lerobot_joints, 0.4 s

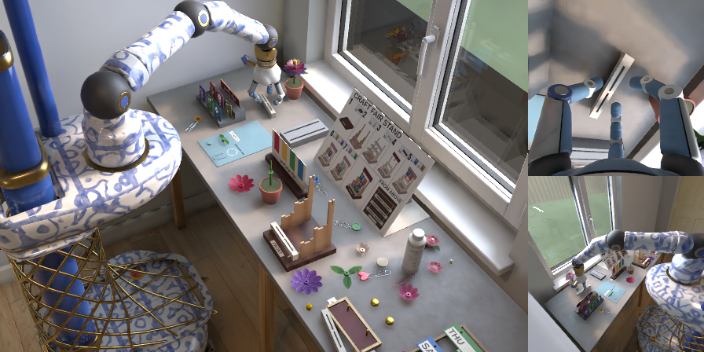R joints -33 79 -19 52 31 45 16, 641 277 34, 10 11 -99, 99 -14 9, 45, tips 0 -30 147, 27 16 147, -27 16 147. Torso joints 502. Base. Camera -213 -1244 1320, 35 64 -69, 88 -48 0
{"j1.pos": -32.6, "j2.pos": 79.0, "j3.pos": -19.3, "j4.pos": 52.1, "j5.pos": 30.9, "j6.pos": 45.1, "j7.pos": 16.4, "grip.pos": 32, "thumb_x.pos": 0.0, "thumb_y.pos": -30.1, "thumb_z.pos": 146.9, "index_x.pos": 26.9, "index_y.pos": 15.7, "index_z.pos": 146.9, "middle_x.pos": -26.5, "middle_y.pos": 15.5, "middle_z.pos": 146.8, "t1.pos": 501.6, "forward.pos": 0.0, "left.pos": 0.0, "turn_left.pos": 0.0}

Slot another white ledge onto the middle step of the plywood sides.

{"j1.pos": -32.1, "j2.pos": 80.3, "j3.pos": -18.6, "j4.pos": 51.6, "j5.pos": 31.2, "j6.pos": 43.7, "j7.pos": 15.8, "grip.pos": 20, "thumb_x.pos": 0.0, "thumb_y.pos": -20.9, "thumb_z.pos": 146.9, "index_x.pos": 19.4, "index_y.pos": 11.2, "index_z.pos": 146.9, "middle_x.pos": -19.4, "middle_y.pos": 11.3, "middle_z.pos": 146.8, "t1.pos": 501.6, "forward.pos": 0.1, "left.pos": 0.1, "turn_left.pos": 0.0}
